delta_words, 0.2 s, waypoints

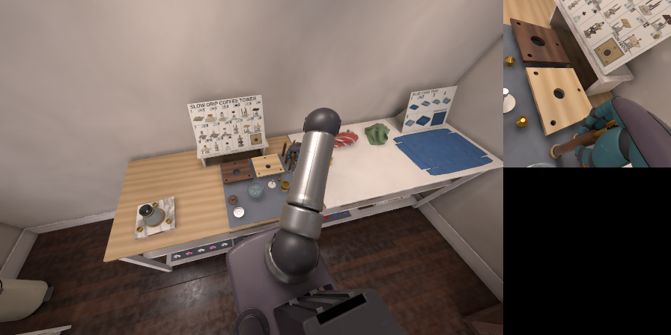R 247 779 649, 0 100 1, -78 0 63, 12, tips 15 32 124, 24 59 125, 6 59 126, -10 41 63, -21 40 57. Base. Camera 920, 0 80 60, 100 0 0

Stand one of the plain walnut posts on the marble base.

R left 3 up 28 near 1 tipaway 0 close 12t500503499i500499499m500498499r500500500l500500500 B500500500
